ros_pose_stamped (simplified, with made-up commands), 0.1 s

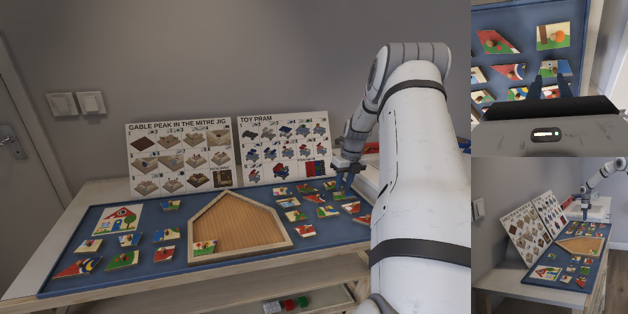R 622 -347 67, -1 0 -100, 1 -100 0, 30. Camera 22 165 548, 87 -15 -47, -17 -98 -1
pose: {position: {x: 0.6220, y: -0.3471, z: 0.0666}, orientation: {x: 1.000, y: 0.004, z: -0.004, w: 0.001}}
gripper: {position: 0.0305}

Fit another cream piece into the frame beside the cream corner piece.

pose: {position: {x: 0.6256, y: -0.3586, z: 0.0603}, orientation: {x: 1.000, y: 0.004, z: -0.002, w: 0.004}}
